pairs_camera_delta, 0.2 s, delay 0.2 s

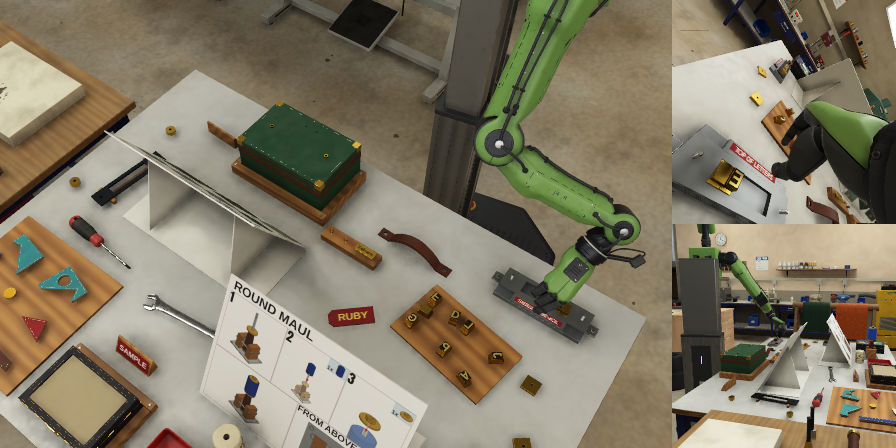R 428 159 1418, -32 44 84, -60 59 -54, 18, tips 14 24 125, 15 71 125, 7 43 74, -10 40 66. Base. Camera 2150, -1 -58 -81

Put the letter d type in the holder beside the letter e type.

position x=-16 y=+4 z=-4 rotation rx=-2.3 ry=-0.2 rz=-0.9 grip=+1 thumb thumb_x=+0 thumb_y=+0 thumb_z=+0 index index_x=+0 index_y=+0 index_z=+0 middle middle_x=+0 middle_y=+0 middle_z=+0 ring ring_x=+0 ring_y=+1 ring_z=+0 | base forward=+0 left=+0 turn_left=+0.0
